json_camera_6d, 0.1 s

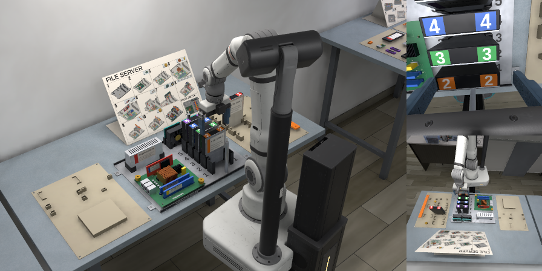R 44 -36 1801, 1 81 59, 79 -37 49, 110. Base. Camera 1208, -1 -80 -59
{"arm": {"position": [0.044, -0.036, 1.801], "rotation": [-0.617, -0.455, 0.642, 0.787, -0.371, 0.493], "gripper": 0.110}, "base": [0.000, 0.000, 0.000]}

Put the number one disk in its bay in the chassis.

{"arm": {"position": [0.059, -0.069, 1.830], "rotation": [-0.617, -0.454, 0.643, 0.787, -0.371, 0.493], "gripper": 0.110}, "base": [0.000, 0.000, 0.000]}
